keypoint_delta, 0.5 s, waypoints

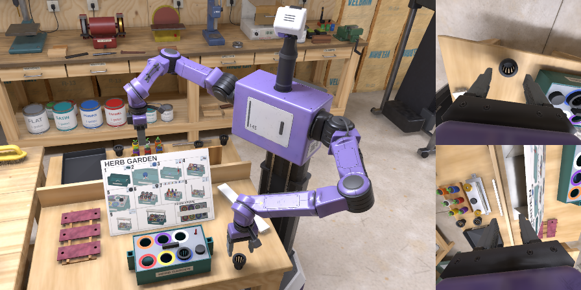R -266 840 1192, 1 100 0, 25 0 -97, 44. L 123 1057 837, 0 100 0, -97 0 -24, 68. Base. Camera 1152, 2 59 81, 100 -4 0

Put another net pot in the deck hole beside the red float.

R499500500500501505502500496 L500547499500501501500500501 B500500500
